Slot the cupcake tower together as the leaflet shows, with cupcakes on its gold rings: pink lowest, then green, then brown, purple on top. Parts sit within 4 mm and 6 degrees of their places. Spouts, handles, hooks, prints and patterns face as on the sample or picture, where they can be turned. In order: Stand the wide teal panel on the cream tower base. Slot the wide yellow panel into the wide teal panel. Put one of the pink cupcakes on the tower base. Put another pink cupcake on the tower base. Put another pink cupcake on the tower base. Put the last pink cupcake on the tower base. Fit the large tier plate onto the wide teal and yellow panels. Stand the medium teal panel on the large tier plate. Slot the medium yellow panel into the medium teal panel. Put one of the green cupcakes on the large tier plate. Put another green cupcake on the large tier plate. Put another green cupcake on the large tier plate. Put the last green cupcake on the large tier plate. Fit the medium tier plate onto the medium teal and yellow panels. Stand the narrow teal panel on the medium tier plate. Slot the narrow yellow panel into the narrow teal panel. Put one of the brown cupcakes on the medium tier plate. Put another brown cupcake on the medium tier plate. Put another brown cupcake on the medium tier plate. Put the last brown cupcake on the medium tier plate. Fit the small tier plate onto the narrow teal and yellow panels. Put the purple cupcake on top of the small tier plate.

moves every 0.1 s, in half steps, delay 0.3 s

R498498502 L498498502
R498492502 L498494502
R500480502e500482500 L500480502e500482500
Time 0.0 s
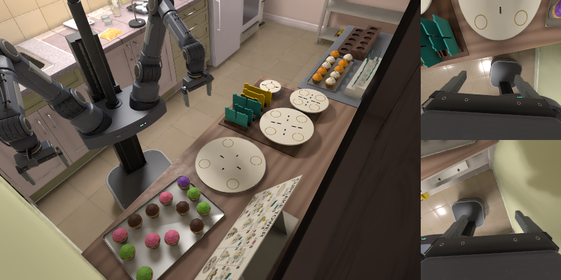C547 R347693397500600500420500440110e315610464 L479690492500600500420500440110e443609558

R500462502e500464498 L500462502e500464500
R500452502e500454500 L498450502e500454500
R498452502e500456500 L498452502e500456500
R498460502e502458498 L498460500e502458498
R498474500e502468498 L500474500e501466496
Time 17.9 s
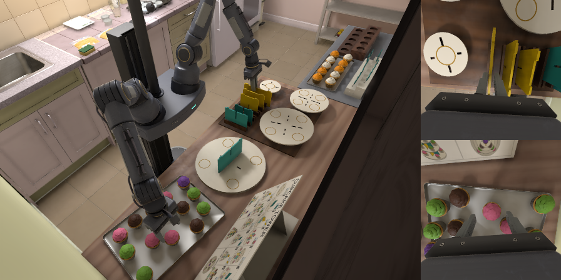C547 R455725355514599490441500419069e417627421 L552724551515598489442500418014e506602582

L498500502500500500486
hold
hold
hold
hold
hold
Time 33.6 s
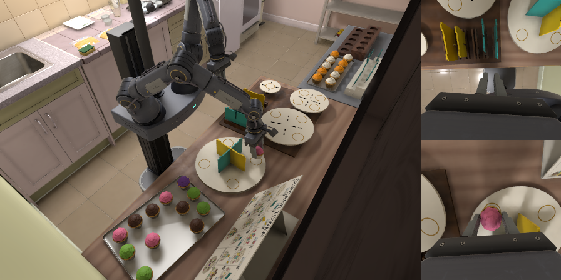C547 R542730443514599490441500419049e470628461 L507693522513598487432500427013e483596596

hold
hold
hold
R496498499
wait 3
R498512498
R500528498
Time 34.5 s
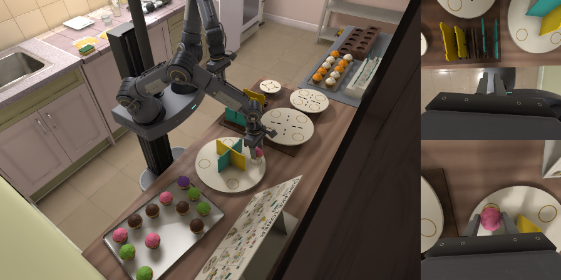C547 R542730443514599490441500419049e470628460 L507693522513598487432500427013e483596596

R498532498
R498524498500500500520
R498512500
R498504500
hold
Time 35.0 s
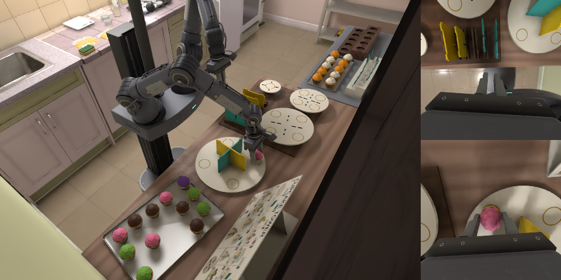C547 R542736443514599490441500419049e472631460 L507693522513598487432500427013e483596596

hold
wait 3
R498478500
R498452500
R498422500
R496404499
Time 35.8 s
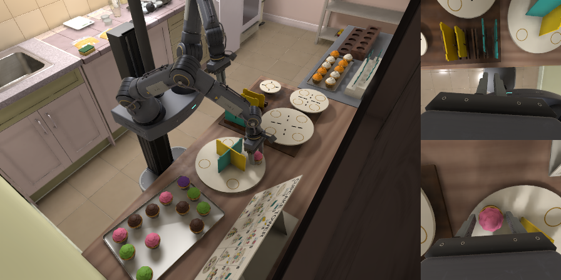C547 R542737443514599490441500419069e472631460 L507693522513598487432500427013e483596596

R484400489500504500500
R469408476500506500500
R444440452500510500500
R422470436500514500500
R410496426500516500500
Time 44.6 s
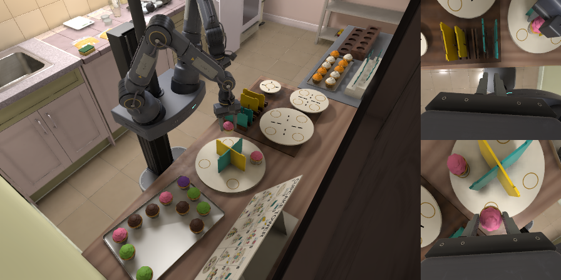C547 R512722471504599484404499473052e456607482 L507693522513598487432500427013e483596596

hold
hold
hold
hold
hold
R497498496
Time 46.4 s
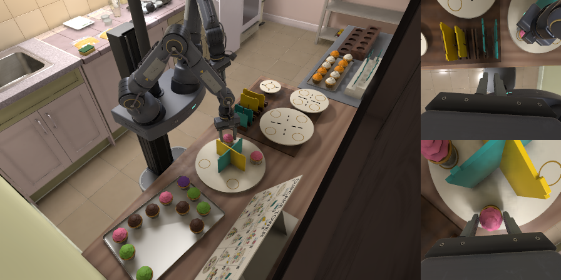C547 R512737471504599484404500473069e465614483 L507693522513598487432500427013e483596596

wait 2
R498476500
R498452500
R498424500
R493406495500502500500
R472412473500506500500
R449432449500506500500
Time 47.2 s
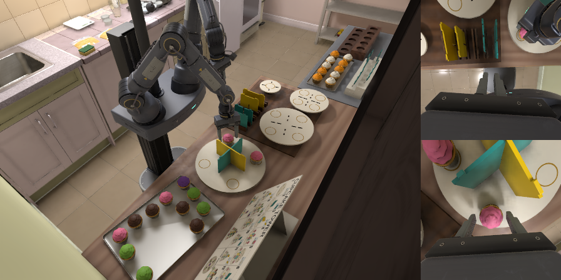C547 R512730471504599484404500473069e459609482 L507693522513598487432500427013e483596596

R431460428500506500500
R423478420500506500500e434478454
R419488418500506500500e438484453
R420494418
R420496418498504500500
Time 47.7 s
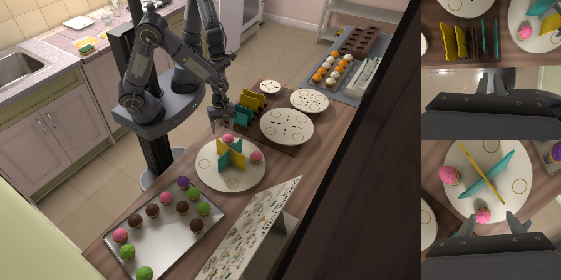C547 R501713460504599484403500477069e441600474 L507693522513598487432500427013e483596596

R419496418498506502500
R419494418500506502500
R420496418500506500500
R420496418
R420496418498504500500
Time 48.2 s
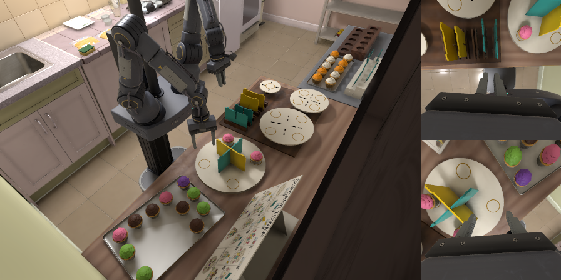C547 R481711438503599484402500481069e426597465 L507693522513598487432500427013e483596596

R420494418500506500500
R418494416500506500500
R421496420498506500500
R421496420498506500500
R419498418
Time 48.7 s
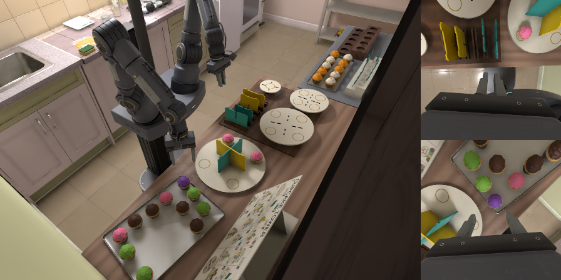C547 R460710416503599484401500486069e414597458 L507693522513598487432500427013e483596596

R419500418500504500500
R420504418500506500500
R423510420500506500500
R423518420498504502500
R421526422498504500500
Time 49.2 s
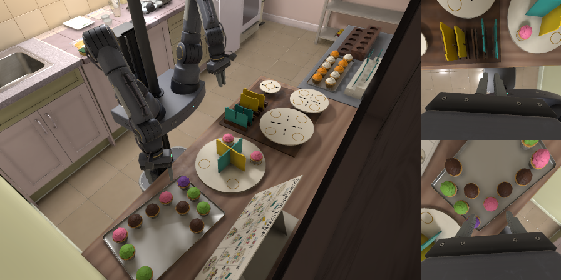C547 R440710394502599484401500490069e409600452 L507693522513598487432500427013e483596596

R424532425498506500500
R424536423
R430538426500504500500
R431538430500504500500
R444530446498504500500
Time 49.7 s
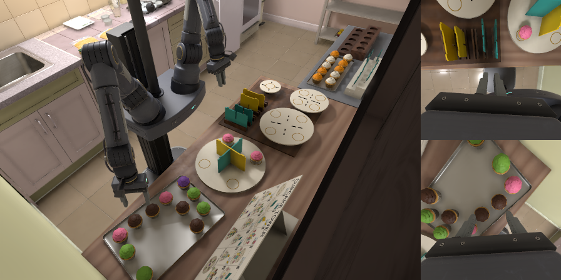C547 R420717373501599483400500495069e410608439 L507693522513598487432500427013e483596596

R460520463498504500500
R480510484
R493502495
hold
hold
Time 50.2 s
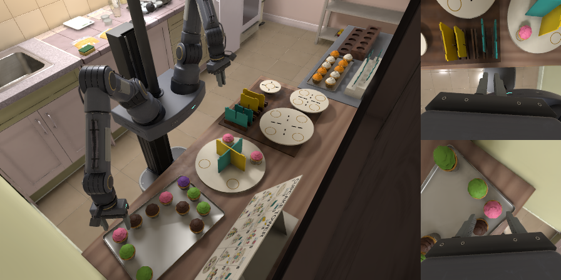C547 R406725357500599484400500498069e407618428 L507693522513598487432500427013e483596596

hold
hold
R501498504
R501498506
hold
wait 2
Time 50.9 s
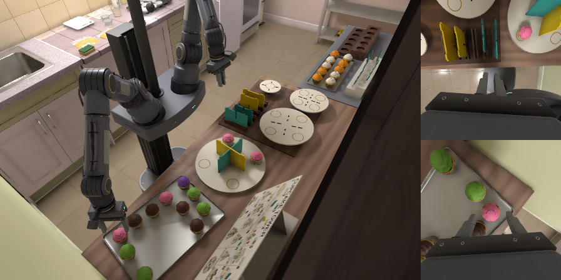C547 R406726357500599483400500498069e408618428 L507693522513598487432500427013e483596596

R500512502
R500530502500500500497
R498544502
R498546500
R498544500500500498497
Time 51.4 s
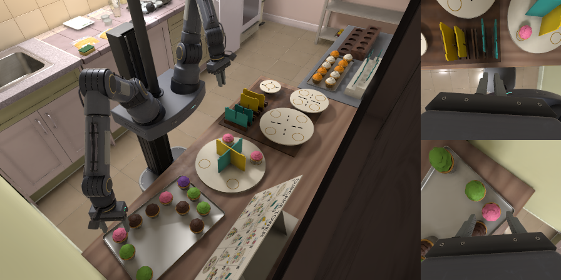C547 R406729357500599483400500498069e408620427 L507693522513598487432500427013e483596596

R500538500
R500520502498500500497
hold
R498498502500500500497
R498496502500500500500
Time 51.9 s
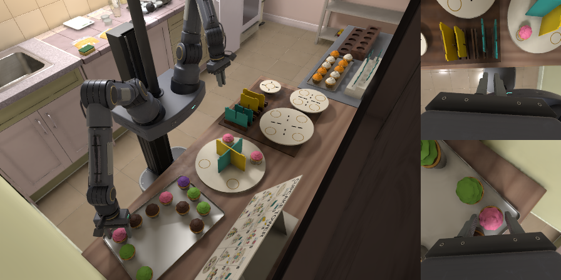C547 R406739357501599483400500498060e408625422 L507693522513598487432500427013e483596596

R498498502500500500497
hold
hold
R500498502500500500497
hold
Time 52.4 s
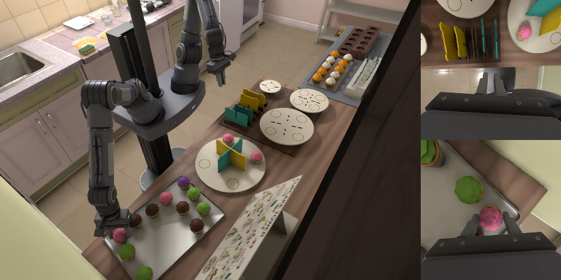C547 R406739357500599483400500498055e408625422 L507693522513598487432500427013e483596596

hold
R498476502
R498450502
R501418504
R509402506
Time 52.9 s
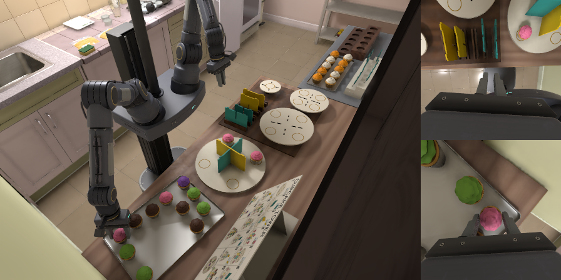C547 R406738357500599484400500498052e408625423 L507693522513598487432500427013e483596596

R536406519
R564428534
R587458546
R598482552
R602498553
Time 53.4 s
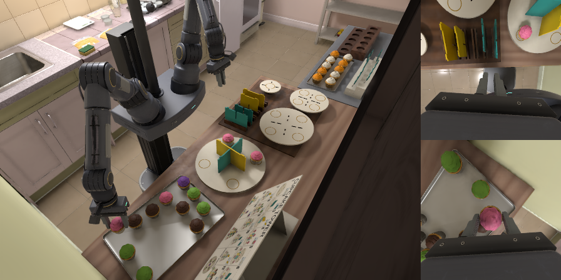C547 R413717361500599483400500498052e409613433 L507693522513598487432500427013e483596596

R603504555
R598506554
R600506553
R602506553
R600506553
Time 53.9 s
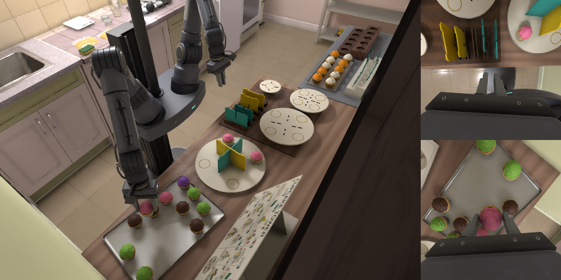C547 R439716374500599483400500498052e419608441 L507693522513598487432500427013e483596596

R600506553
R600506551
R602508553
R598510552
R601514555
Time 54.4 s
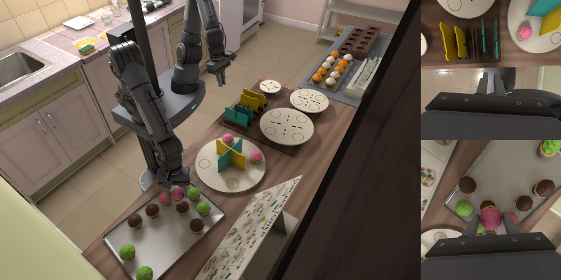C547 R466718388500599483400500498052e433608446 L507693522513598487432500427013e483596596

R600518553
R598520550
R598524550
R596528550
R591530549
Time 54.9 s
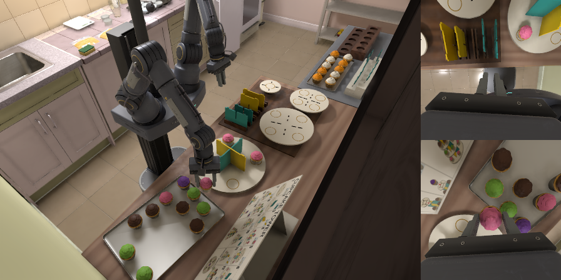C547 R492723401500599483400500498052e449613452 L507693522513598487432500427013e483596596

R573524540
R550516527
R525508515
R507502505
hold
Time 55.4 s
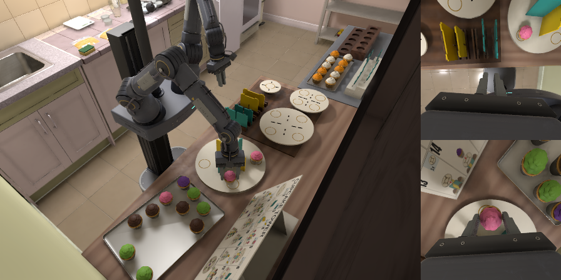C547 R512730412500599483400500498052e463622457 L507693522513598487432500427013e483596596

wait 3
R498498498
R496498499
R496498499
hold
hold
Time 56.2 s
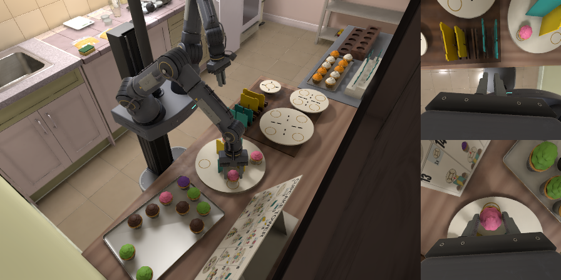C547 R514730413500599483400500498052e464622457 L507693522513598487432500427013e483596596

hold
R498512500
R498524498
R498530498
R500524500500500500517
R500512502
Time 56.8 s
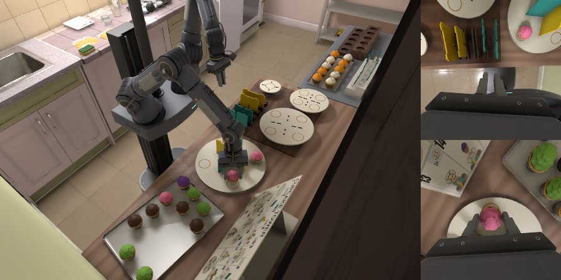C547 R513732413500599483400500498052e465624457 L507693522513598487432500427013e483596596

R498504502
hold
hold
R498498500
hold
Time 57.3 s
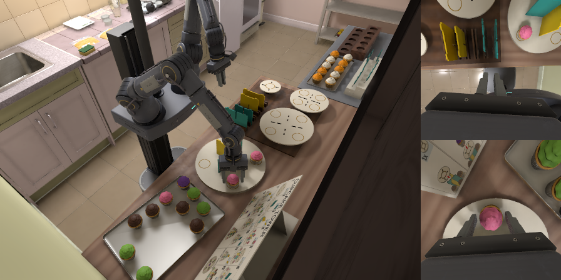C547 R513736412500599483400500498069e466626456 L507693522513598487432500427013e483596596

hold
R498476500
R496450501
R485426499
R466420493
R431442483
R402478477
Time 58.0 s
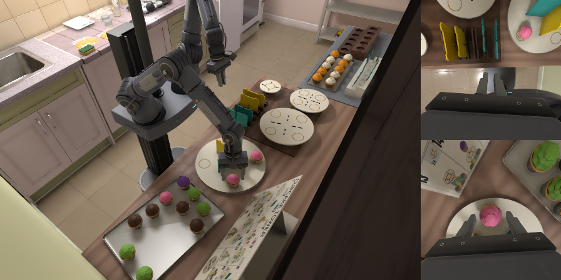C547 R512728412500599483400500498069e462621458 L507693522513598487432500427013e483596596

R387500474
R385506474
R382510472
R382510472
R384510472498500500500
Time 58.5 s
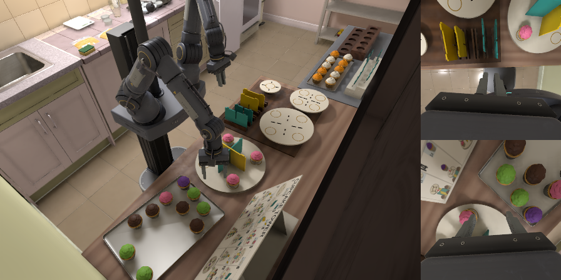C547 R489721406500599483400500498069e446610455 L507693522513598487432500427013e483596596

R384510472
R387510474
R391508477
R409506481
R436504486
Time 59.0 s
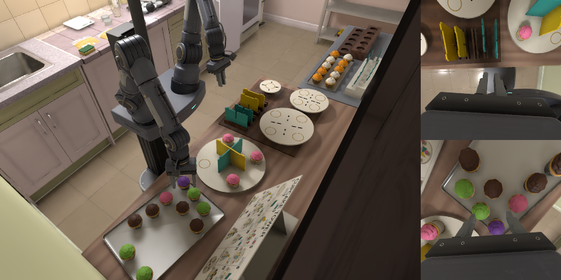C547 R459724398501598483400500498069e431605449 L507693522513598487432500427013e483596596

R468502492
hold
hold
hold
R498498502
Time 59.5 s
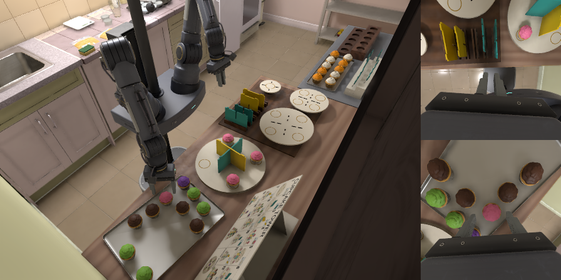C547 R445725395500598483400500498069e423605446 L507693522513598487432500427013e483596596

hold
hold
R498500502
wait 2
R500498502
hold
R498506502
R498522502
R498538500500500500497
R498548500
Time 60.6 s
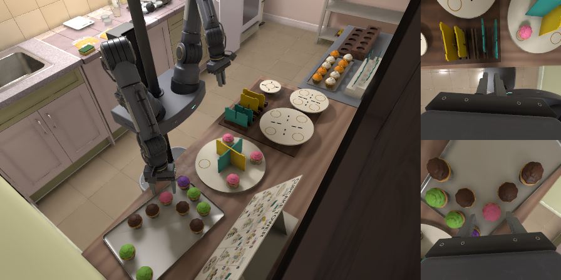C547 R445726395500598483400500498069e423605446 L507693522513598487432500427013e483596596

R498548500
R498542502
R498530502
R498512502500500500497
hold
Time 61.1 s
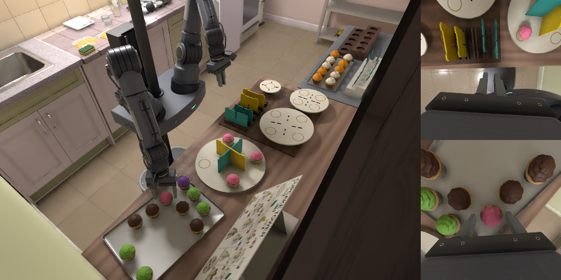C547 R445736395500598483400500498066e429611440 L507693522513598487432500427013e483596596

R498498500500500498497
hold
R500498502500500500497
R500498502
R500498502500500500497
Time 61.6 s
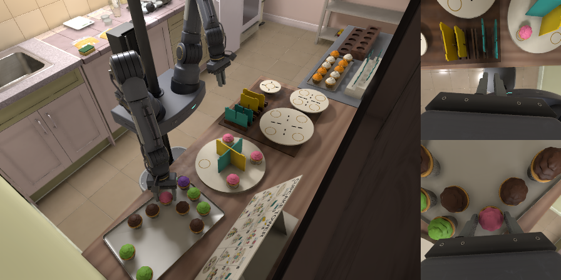C547 R445739395501598483400500498060e429612439 L507693522513598487432500427013e483596596

hold
hold
R498498502500500500497
hold
hold
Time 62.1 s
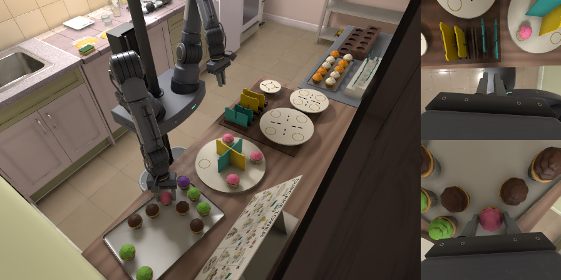C547 R445739395501599483400500498054e430612439 L507693522513598487432500427013e483596596

hold
hold
R501488504
hold
hold
hold
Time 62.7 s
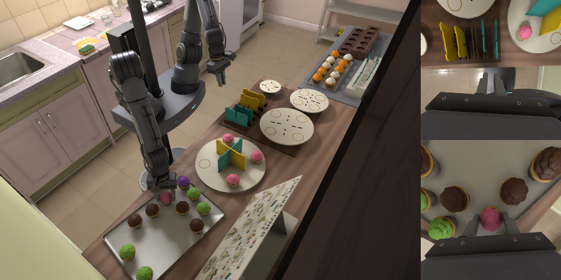C547 R445739395501599483400500498052e429612439 L507693522513598487432500427013e483596596

R503482504
R508462511
R522434526
R535416544
R549418562
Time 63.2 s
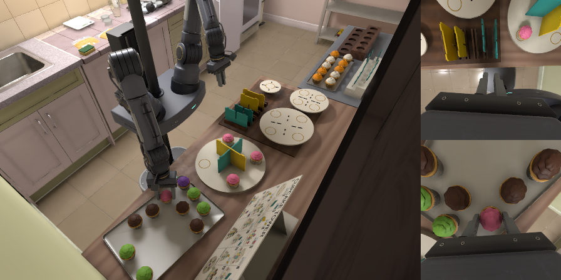C547 R446735396501599483400500498052e428609442 L507693522513598487432500427013e483596596

R560438576
R568474584
R572506588
R572528586
R574536587
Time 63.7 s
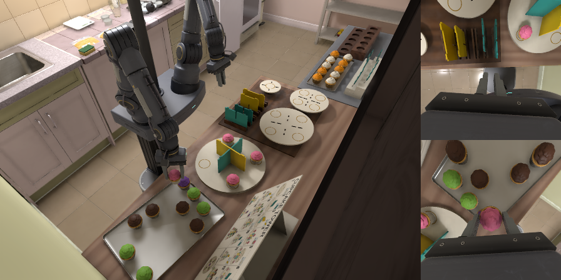C547 R459718412501599483400500498052e426599459 L507693522513598487432500427013e483596596

R571538588
R565536583
R556528568
R540520549
R520510527
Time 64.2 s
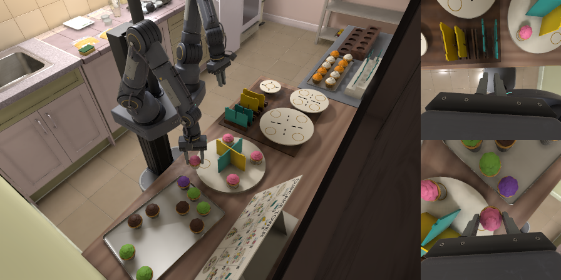C547 R478727434500598483400500498052e445603470 L507693522513598487432500427013e483596596

hold
R498498500
hold
hold
hold
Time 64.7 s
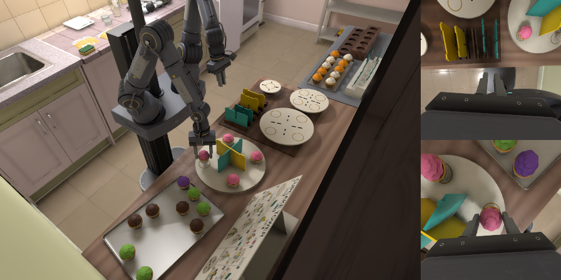C547 R483730441500599483400500498052e450605474 L507693522513598487432500427013e483596596

hold
R500498498
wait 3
R498512500
R498524498
R498528498
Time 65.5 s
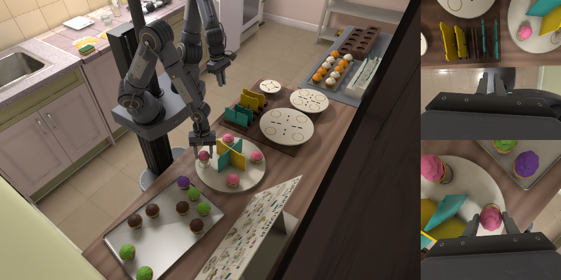C547 R483730441500599483400500498052e450605473 L507693522513598487432500427013e483596596

R498524498500500500517
hold
R498504500
hold
hold
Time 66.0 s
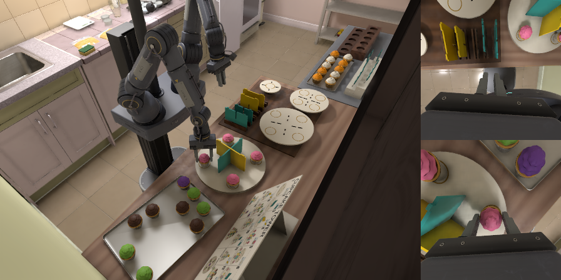C547 R483736440500599483400500498052e455608472 L507693522513598487432500427013e483596596

hold
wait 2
R498476502
R500454502502502500500
R505444507508512500500
R513444512515522501500
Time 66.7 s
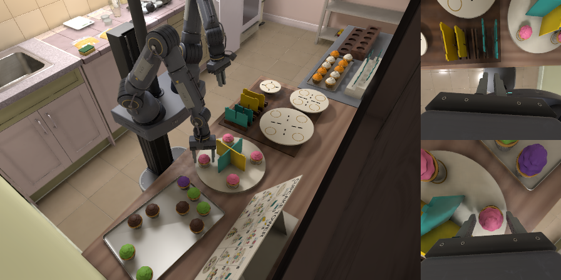C547 R483736440500599483400500498069e454607472 L507693522513598487432500427013e483596596

R520448516520528500500
R520454518522530500500
R520456520523532502500
R520458520523530502500
R522456520523530502500
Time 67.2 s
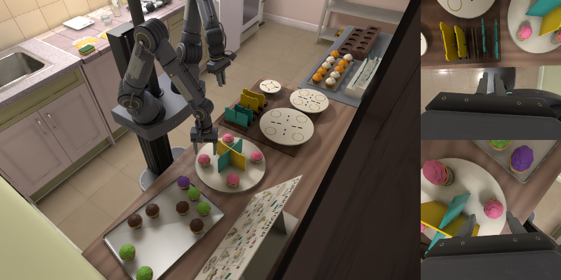C547 R487722443498600495401499514069e444602470 L507693522513598487432500427013e483596596

R522456520523532502500
R522460518520532500500
R524460520520530500500
R525464522522530500500
R527464521523532502531
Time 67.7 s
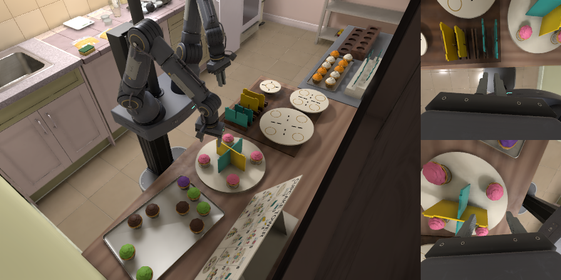C547 R493711448498599515409492541069e441602468 L507693522513598487432500427013e483596596

R529468521523530502500
R531472522522530500500
R533478524520530500500
R535482524520532500500
R538488525523530502500
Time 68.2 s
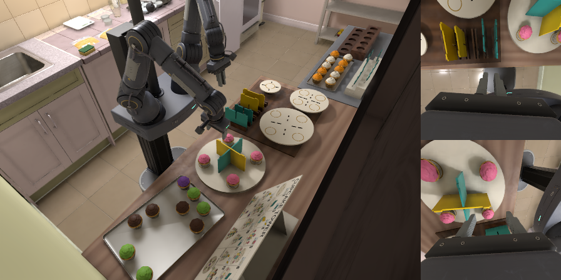C547 R500702454504594534423481561082e442603465 L507693522513598487432500427013e483596596

R540494527522530500500
R542498526522530500500
R544498528522532500500
R544500528520532500500
R546500528520532500500
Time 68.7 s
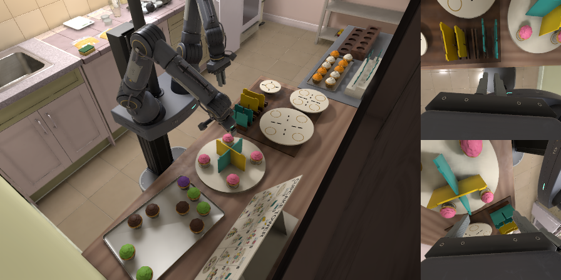C547 R510699460515586549443467575100e446605463 L507693522513598487432500427013e483596596

R546502528523530502500
R546500526522530500500
R546500526520530500500
R544500526520530500500
R546500526522532500500
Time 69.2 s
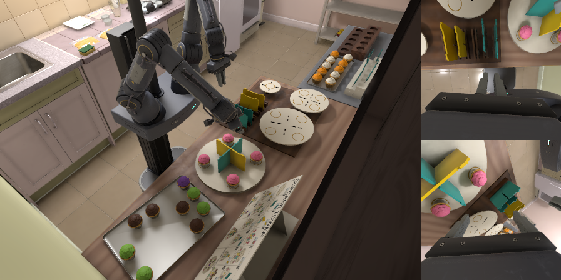C547 R523699467529575559466450580100e450609462 L507693522513598487432500427013e483596596

R545500524522532500500
R545502522520532500500
R543504522520530500500
R541506522522530500500
R536506519522530500500
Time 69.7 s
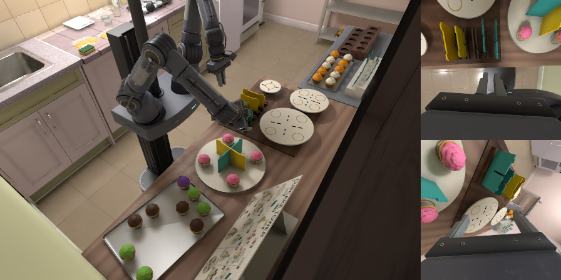C547 R535700474546563562488435575100e454612461 L507693522513598487432500427013e483596596

R534512516520530500500
R529516513520532500500
R527518511520532500500
R524522509523532502500
R520526508522530500500
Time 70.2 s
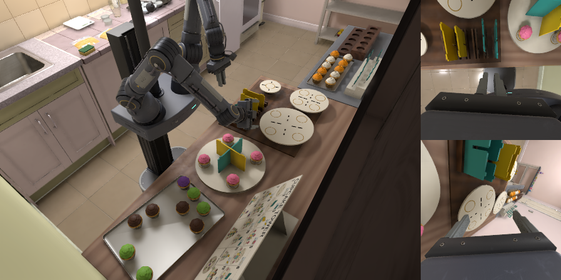C547 R546702479562552559508421561100e457616458 L507693522513598487432500427013e483596596

R516530507522530500500
R513532504520530500500
R511536502521532502500e526528497
R508538498523532502500e529530500
R504540497520530500500
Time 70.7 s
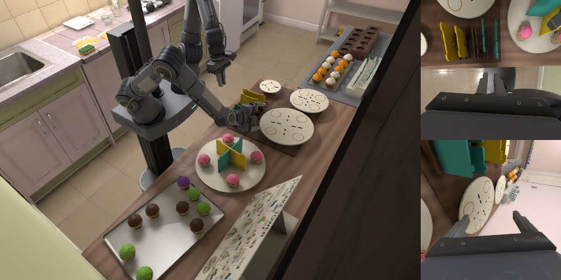C547 R552709481577542549523411540100e461622454 L507693522513598487432500427013e483596596

R501540496518528500500
R499536496516524501500
R500520498510516500500
R500506498
hold
